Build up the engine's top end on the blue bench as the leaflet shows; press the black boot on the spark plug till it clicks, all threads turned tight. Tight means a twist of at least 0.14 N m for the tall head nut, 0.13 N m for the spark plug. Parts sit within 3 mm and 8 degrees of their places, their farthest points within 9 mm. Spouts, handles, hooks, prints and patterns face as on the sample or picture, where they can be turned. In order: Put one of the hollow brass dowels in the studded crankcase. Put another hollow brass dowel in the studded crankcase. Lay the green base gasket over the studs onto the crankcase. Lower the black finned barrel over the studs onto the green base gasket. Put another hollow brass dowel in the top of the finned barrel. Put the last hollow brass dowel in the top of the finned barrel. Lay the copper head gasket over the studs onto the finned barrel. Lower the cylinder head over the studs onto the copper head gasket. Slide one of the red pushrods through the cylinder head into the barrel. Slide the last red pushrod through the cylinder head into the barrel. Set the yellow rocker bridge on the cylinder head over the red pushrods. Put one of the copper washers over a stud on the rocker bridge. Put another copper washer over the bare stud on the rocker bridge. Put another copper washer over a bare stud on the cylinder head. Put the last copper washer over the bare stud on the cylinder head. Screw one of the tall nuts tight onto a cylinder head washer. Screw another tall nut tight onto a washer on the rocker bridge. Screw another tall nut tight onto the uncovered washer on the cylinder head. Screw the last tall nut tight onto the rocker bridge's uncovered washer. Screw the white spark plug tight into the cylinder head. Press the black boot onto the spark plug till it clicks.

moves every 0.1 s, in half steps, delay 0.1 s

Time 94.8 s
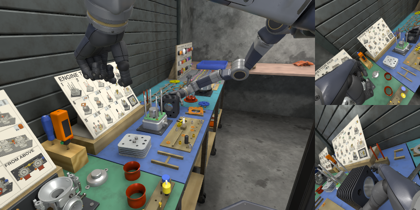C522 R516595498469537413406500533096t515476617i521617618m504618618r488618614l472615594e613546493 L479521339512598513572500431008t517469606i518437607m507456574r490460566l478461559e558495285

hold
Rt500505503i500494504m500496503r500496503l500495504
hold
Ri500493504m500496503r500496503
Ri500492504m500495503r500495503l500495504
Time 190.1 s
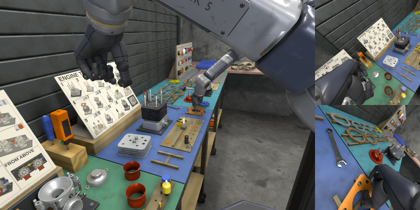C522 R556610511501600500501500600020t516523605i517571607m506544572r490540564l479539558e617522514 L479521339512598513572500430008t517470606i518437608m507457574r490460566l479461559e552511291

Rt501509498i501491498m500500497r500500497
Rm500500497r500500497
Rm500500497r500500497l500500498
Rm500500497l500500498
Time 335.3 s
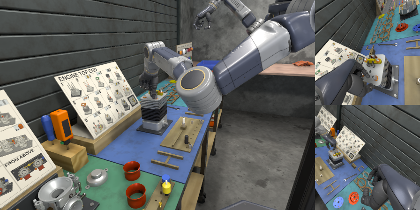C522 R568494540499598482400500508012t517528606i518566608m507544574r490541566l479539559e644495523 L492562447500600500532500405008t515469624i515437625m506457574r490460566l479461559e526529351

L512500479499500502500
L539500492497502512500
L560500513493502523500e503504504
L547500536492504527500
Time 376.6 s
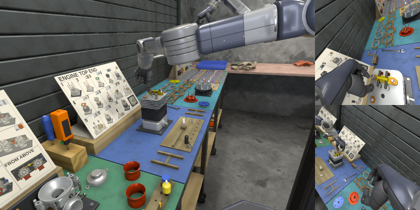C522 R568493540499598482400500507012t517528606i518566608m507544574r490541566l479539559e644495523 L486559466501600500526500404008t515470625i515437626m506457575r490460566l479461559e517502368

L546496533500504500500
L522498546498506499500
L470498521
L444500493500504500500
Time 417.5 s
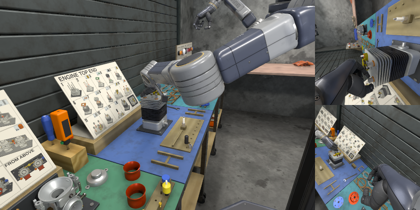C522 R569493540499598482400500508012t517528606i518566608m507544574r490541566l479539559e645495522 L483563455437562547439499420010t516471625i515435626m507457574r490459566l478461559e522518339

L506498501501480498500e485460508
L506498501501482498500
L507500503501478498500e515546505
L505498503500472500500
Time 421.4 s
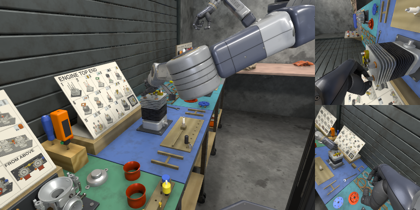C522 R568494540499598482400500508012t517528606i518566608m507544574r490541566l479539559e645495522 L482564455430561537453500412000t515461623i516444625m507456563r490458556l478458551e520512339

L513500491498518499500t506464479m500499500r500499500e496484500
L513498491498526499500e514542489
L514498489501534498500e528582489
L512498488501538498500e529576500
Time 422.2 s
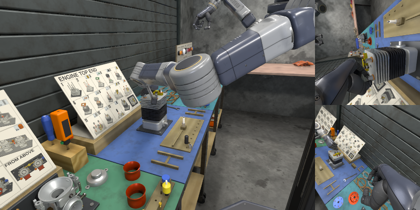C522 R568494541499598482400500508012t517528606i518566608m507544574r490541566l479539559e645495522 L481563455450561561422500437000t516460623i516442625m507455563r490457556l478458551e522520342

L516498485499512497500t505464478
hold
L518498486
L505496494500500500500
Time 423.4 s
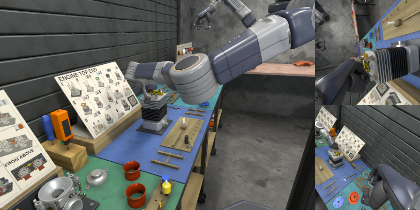C522 R569494541499598482400500508012t517528606i518566608m507544574r490541566l479539559e645495522 L481563458455560566417499444000t509446616i518454621m507454563r490457556l478458551e522520347

Lt509481486
L501502480t509483488i508525483m500501500
L509502476498504499500t507495495i505513493m500502503r500501502l500501501
L514504471t504515503i502493503m500502507r501504505l501502505
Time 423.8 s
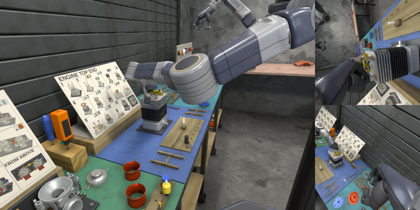C522 R569494541499598482400500508012t517528606i518566608m507544574r490541566l479539559e645495522 L481563458456560566417500444000t509445615i518454622m507454563r490457556l478458551e522521347

L513504473499504497500t501525506i500481506m500501510r500503508
Lt502523505i501480505
Lt503516504i500486502m499500505r500500504
Lt505508503i499496500r500500502l500500502
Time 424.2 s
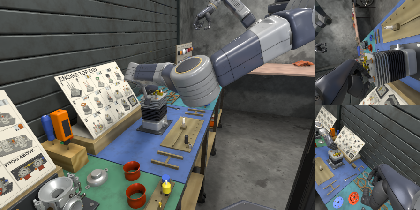C522 R568493540499598482400500507012t517528606i518566608m507544574r490541566l479539559e644495522 L483563454458561567416500446004t509465620i518437627m507456572r490460563l479460556e523521344

L501500503t504502502i499501499r500500502
Li499503499
Lt501499501l500500502
Lt500499501i499501500
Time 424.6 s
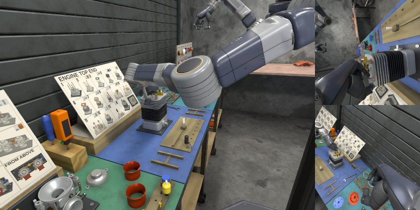C522 R568494540499598482400500507012t517528606i518566608m507544574r490541566l479539559e644495522 L483563454458561567415500447012t514472623i517434627m506456574r490460566l478460558e522521344

L500496496
Lt500499501l501501501
hold
Li499500500
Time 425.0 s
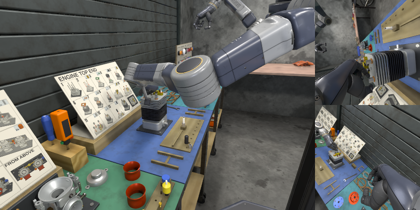C522 R569493540499598482400500508012t517528606i518566608m507544574r490541566l479539559e645495522 L483563454458561567415500447011t514472624i516434627m506456574r490460566l478460559e522521345

Lt501500500
Lt501500500
hold
hold
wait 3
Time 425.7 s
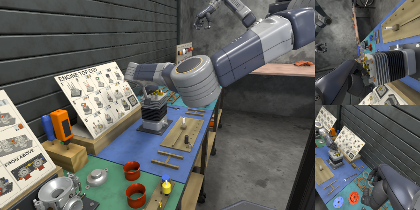C522 R569494540499598482400500508012t517528606i518566608m507544574r490541566l479539559e645495522 L483563455458561567415500447011t515471624i515434627m506456574r490460566l479461560e522521345

L502500496
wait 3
Le504508506
Le513526511
Le517536515
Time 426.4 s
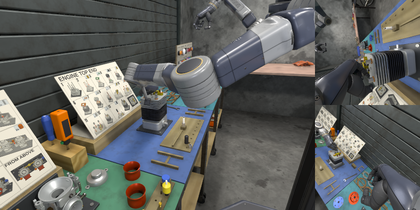C522 R569493540499598482400500508012t517528606i518566608m507544574r490541566l479539559e645495522 L483563455458561567415500447011t515471624i515434627m506456574r490460566l479461560e523522345

Le520536518
Le521536521
Le522534524
Le521532526
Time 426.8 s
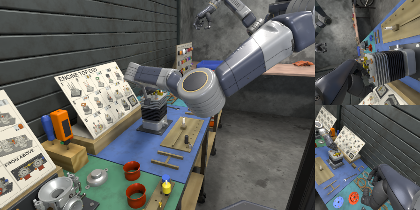C522 R569494540499598482400500508012t517528606i518566608m507544574r490541566l479539559e645495522 L483563455458561567415500447011t515471624i515434627m506456574r490460566l479461560e527530348

L501498498e521528526
Le522528528
Le521524530
Le521522530
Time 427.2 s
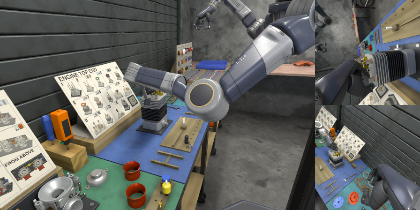C522 R569494540499598482400500508012t517528606i518566608m507544574r490541566l479539559e645495522 L483563455458561567415500447011t515471624i515434627m506456574r490460566l479461560e532537353

Le522520533
Le521516535
Le519514534
L502488496t500502500i499498499e512508526
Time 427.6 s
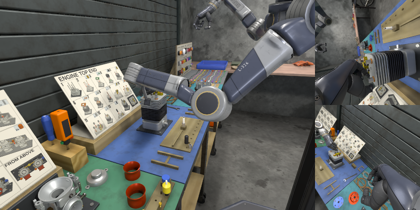C522 R569493540499598482400500508012t517528606i518566608m507544574r490541566l479539559e645495522 L483563455458561567415501447011t515471624i515434627m506456574r490460566l479461560e538542360

L502468496500498500500
L501452498497490496500t500501500i500499500
L503450499496478494500
L505454498496468489500
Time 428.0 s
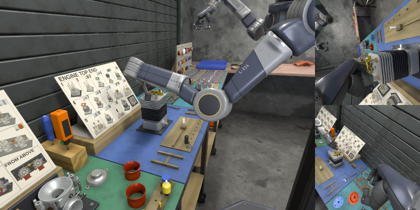C522 R569494540499598482400500508012t517528606i518566608m507544574r490541566l479539559e645495522 L483557455457562565417501444013t515473624i515433626m506456574r490460566l479461560e539543363

L508460497497466488500
L512472493496466489500
L518488486496466489500
L521498479497466488500
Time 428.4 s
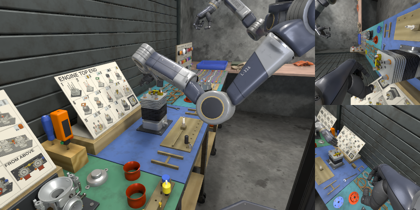C522 R569494540499598482400500508012t517528606i518566608m507544574r490541566l479539559e645495522 L484549454447568551434505425013t515473624i515433627m506456574r490460566l479461560e541545362

L527510475497466488500
L531516473496466489500
L531518473494466488500
L531518473495466487500
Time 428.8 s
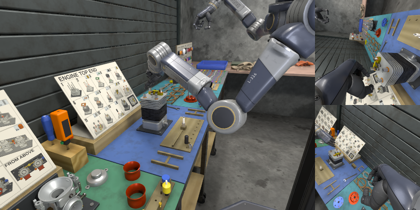C522 R569494540499598482400500508012t517528606i518566608m507544574r490541566l479539559e644495523 L489551448442574534457508410013t515473624i515433627m506456574r490460566l479461560e550551359

L531520473495466487500
L529520472494466488500
L529518472496468489500
L529518472496468489500
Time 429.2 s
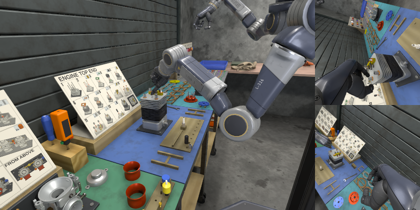C522 R569494540499598482400500508012t517528606i518566608m507544574r490541566l479539559e644495522 L496556442443581516482507402013t515473624i515433627m506456574r490460566l479461560e558556358

L529520472495466487500
L528520474495466487500
L528520474494466488500
L529518472496466489500
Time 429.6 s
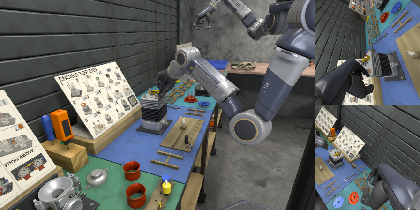C522 R569494540499598482400500508012t517528606i518566608m507544574r490541566l479539559e644495523 L502561436449586500509505400013t515473624i515433627m506456574r490460566l479461560e566559358

L527518471496466489500
L527520471499466488500
L528520469504466491500
L529520467510466494500
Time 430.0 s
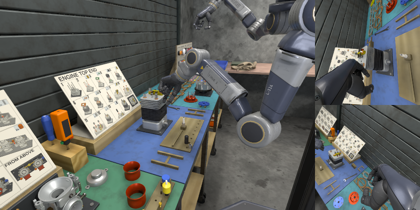C522 R569494540499598482400500508012t517528606i518566608m507544574r490541566l479539559e644495523 L509565429459590486535501406013t515473624i515433627m506456574r490460566l479461560e571561357

L531520468511466492500
L530520470511466492500
L528520469510468494500
L526520468510468494500
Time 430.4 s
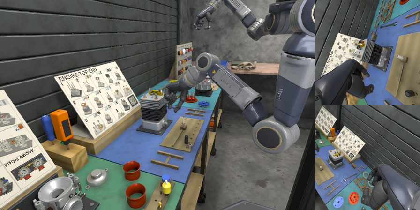C522 R569493540499598482400500508012t517528606i518566608m507544574r490541566l479539559e644495523 L516570423468593483558505419013t515473624i515433627m506456574r490460566l479461560e582563354

L529520467510466494500
L529520467510466494500
L529520467510466494500
L529520467510466494500
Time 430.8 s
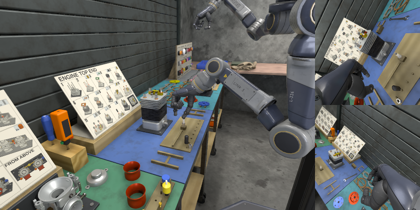C522 R569494540499598482400500508012t517528606i518566608m507544574r490541566l479539559e644495523 L522575416477596484577508437013t515473624i515433627m506456574r490460566l479461560e591563349

L529522467510466494500
L528522469510466494500
L526522468511466492500
L523524471512466493500
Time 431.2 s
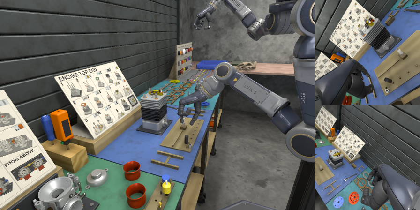C522 R569494540499598482400500508012t517528606i518566608m507544574r490541566l479539559e644495523 L529580410486598486591508460013t515473624i515433627m506456574r490460566l479461560e599562345

L520530476510466494500
L515536483510468494500
L507540490510466494500
L502542492510466494500
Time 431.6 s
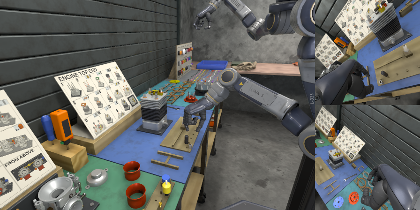C522 R569494540499598482400500508012t517528606i518566608m507544574r490541566l479539559e644495523 L533587405494600493599505485013t515473624i515433627m506456574r490460566l479461560e605561342

L498540495510470494500
L500536496507478495500
L502530496505486498500
L501520498503494499500
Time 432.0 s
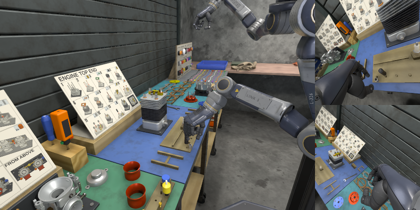C522 R568494540499598482400500508012t517528606i518566608m507544574r490541566l479539559e644495523 L534596404500600498600500508013t515473624i515433627m506456574r490460566l479461560e604561343

hold
hold
hold
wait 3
L494508504
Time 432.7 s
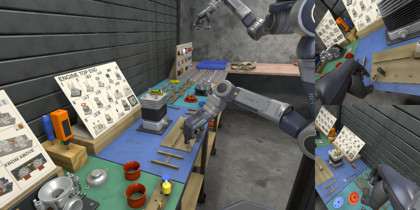C522 R569494540499598482400500508012t517528606i518566608m507544574r490541566l479539559e644495523 L534598405500600499599500511013t515473624i515433627m506456574r490460566l479461560e604561343

L486516511
L489520510
L496522503
L501520498
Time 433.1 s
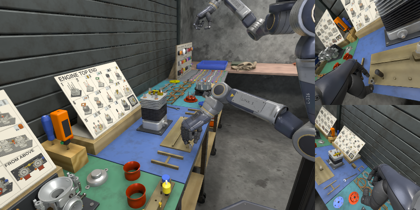C522 R569494540499598482400500508012t517528606i518566608m507544574r490541566l479539559e644495523 L532601406500600499599500511013t515473624i515433627m506456574r490460566l479461560e602562344

L502518496
hold
hold
L501500498
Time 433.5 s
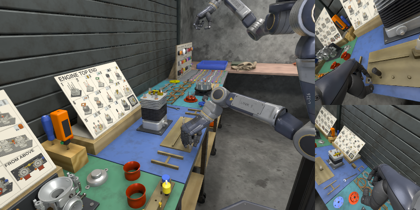C522 R569493540499598482400500508012t517528606i518566608m507544574r490541566l479539559e644495523 L532605406500600499599500511013t515473624i515433627m506456574r490460566l479461560e602561344

hold
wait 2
L501500498502500501500t500495500i500510500
hold
Li500505499
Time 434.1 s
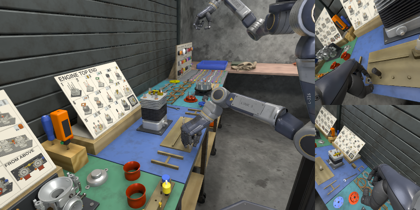C522 R569494540499598482400500508012t517528606i518566608m507544574r490541566l479539559e644495523 L531605407500600500599500511010t515471624i515435628m506456574r490460566l479461560e603561344

L501500498t500496500
Lt500496500
hold
Lt500496500
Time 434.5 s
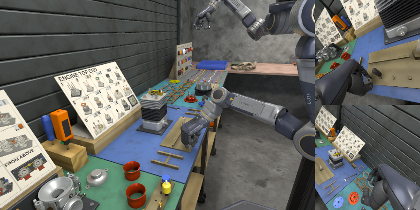C522 R569494540499598482400500508012t517528606i518566608m507544574r490541566l479539559e644495523 L531605407500600500599500511004t515466624i515438626m506456574r490460566l479461560e603561344

Lt500499499i501506499
Lt501494498i502511497m500500499r500499499l500500499
Lt501489496i502516495m500500497r500500497l500500497
Lt502486496i503517494
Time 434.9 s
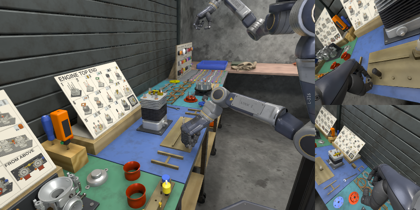C522 R569494540499598482400500508012t517528606i518566608m507544574r490541566l479539559e644495523 L531605407500600500599500511001t515464624i516440626m506456574r490460566l479461559e602561344

Lm500500497r500500497l501500497
Lm500500497r500500497l501499497
Li503517494r500500497
Lm500500497r500500497l500500498
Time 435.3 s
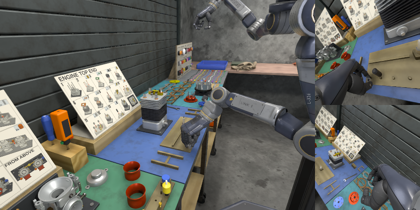C522 R569493540499598482400500508012t517528606i518566608m507544574r490541566l479539559e644495523 L531605406500600500599500511000t515463624i516440626m506456570r490460562l479460555e602561344

L503492499m500500497r500500497l500500498
L503476499
L502452501500510500500m500500497r500499498l500499498
L498432504502522501500
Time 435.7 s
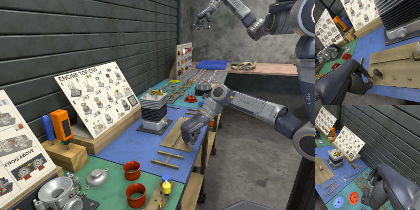C522 R569494540499598482400500508012t517528606i518566608m507544574r490541566l479539559e644495523 L531601407500600500600500510000t515464624i517441626m506456567r490460559l479460553e602561344

L490426517502528501500t502487495m501500497r500499498l500499498
L479432539500532500500
L470440559501536503500
L465444570501536503500t503487495m500499499r499498499l500499500
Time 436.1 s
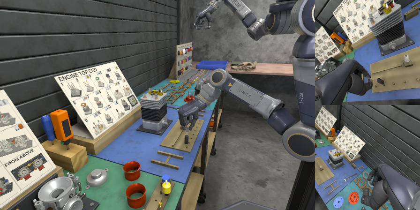C522 R569493540499598482400500508012t517528606i518566608m507544574r490541566l479539559e644495523 L528586413499600501599501487000t515464624i517441626m507456564r490459557l478459551e597562346

L465446574502534501500
L465448574502534501500
L464448571501536503500
L465446570501536503500
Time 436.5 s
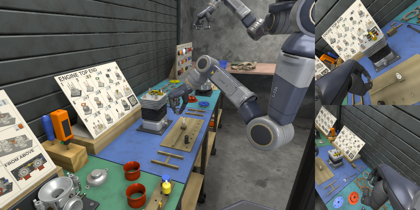C522 R568494540499598482400500508012t517528606i518566608m507544574r490541566l479539559e644495523 L519574430498600501592502461001t515464624i517442626m507455563r490458556l478458551e577562356

L464446571502534501500
L464448571504534502500e419462543
L464448571504534502500
L464448571502534501500
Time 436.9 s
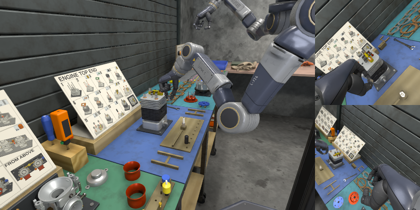C522 R569494540499598482400500508012t517528606i518566608m507544574r490541566l479539559e644495523 L511563447497600502578503437001t515464624i517442626m507455563r490458556l478458551e559555366

L468450567502532501500
L472458558504528502500
L479478539504520502500
L490506517502510501500
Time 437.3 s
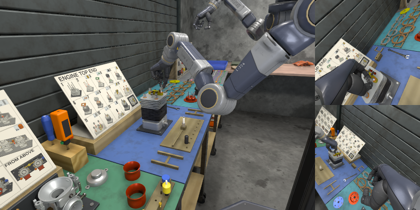C522 R569494540499598482400500508012t517528606i518566608m507544574r490541566l479539559e644495522 L504553461497600503561504421001t515464624i517442626m507455563r490458556l478458551e545544376

L499518502
L502512496
hold
Lt503486496i501515495r500499500
